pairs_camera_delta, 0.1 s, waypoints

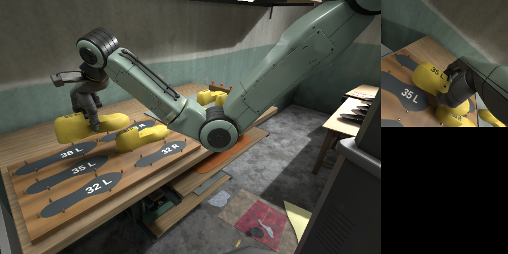R -311 -13 632, -2 87 49, -71 -35 61, 39, tips 20 27 149, 31 83 150, 8 86 150, -14 52 68. Base. Camera 444, 2 -88 -48

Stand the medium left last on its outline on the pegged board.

position x=-43 y=+43 z=-63 rotation rx=-0.1 ry=-1.8 rz=-0.6 grip=-15 thumb thumb_x=+4 thumb_y=+38 thumb_z=-13 index index_x=-2 index_y=-19 index_z=-6 middle middle_x=-1 middle_y=-19 middle_z=-7 ring ring_x=+0 ring_y=+0 ring_z=+0 | base forward=+0 left=+0 turn_left=+0.0
